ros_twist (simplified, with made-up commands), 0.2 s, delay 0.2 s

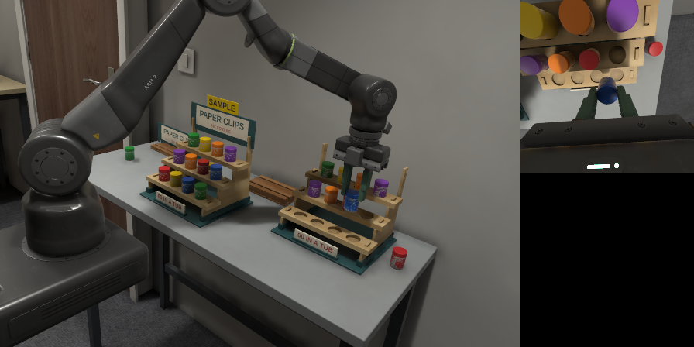R 542 -381 983, -1 0 -100, 2 -100 0, 32. Base. Camera -256 -732 1358, 73 57 -38, 64 -76 9

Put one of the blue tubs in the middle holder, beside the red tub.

twist: {linear: {x: 0.065, y: -0.012, z: -0.052}, angular: {x: 0.00, y: 0.00, z: 0.00}}
gripper: {position: 0.029}
cmd_vel: {linear: {x: 0.000, y: 0.000}, angular: {z: 0.00}}
